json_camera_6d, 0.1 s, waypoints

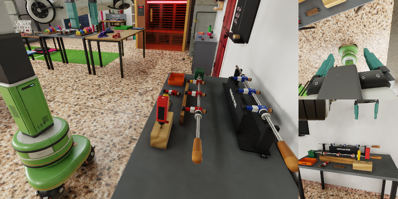R -233 -281 597, 0 86 50, -36 47 -81, 94. Base. Camera 1366, 0 -86 -50
{"arm": {"position": [-0.233, -0.281, 0.597], "rotation": [0.933, 0.183, -0.311, -0.361, 0.467, -0.807], "gripper": 0.094}, "base": [0.000, 0.000, 0.000]}

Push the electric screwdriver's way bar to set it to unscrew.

{"arm": {"position": [-0.233, -0.281, 0.597], "rotation": [0.933, 0.183, -0.311, -0.361, 0.467, -0.807], "gripper": 0.094}, "base": [0.026, 0.004, 0.008]}
